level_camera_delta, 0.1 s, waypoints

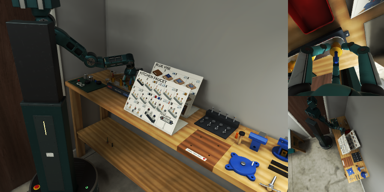R -73 694 1541, 0 100 -1, -12 -1 -99, 35, tips 0 -26 151, 22 13 152, -23 13 152. Base. Camera 791, 2 45 89, 100 -5 0

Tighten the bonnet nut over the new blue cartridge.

R500499501501453500495t500502500i495497498m505497498 B500500500
